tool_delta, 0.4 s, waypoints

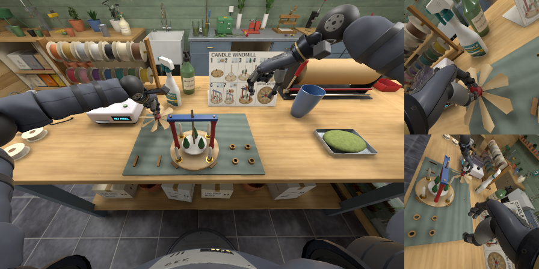R 213 264 432, 1 100 0, -89 1 45, 45, tips 15 16 125, 24 77 125, 7 77 125, -10 40 66, -21 39 59. L -224 424 513, 0 100 0, 8 0 -100, 9, tips 15 -33 124, 24 -57 125, 7 -58 125, -9 -40 59, -21 -40 54. Base. Head -3 49. Camera 523, 0 75 66, 100 0 0

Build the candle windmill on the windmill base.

R500500500500500500501t500500500i500501500m500500500r500500500l500500500 L502502464500500500491t501493498i499503499m500504498r499499499l500500499 B500500500 E499500
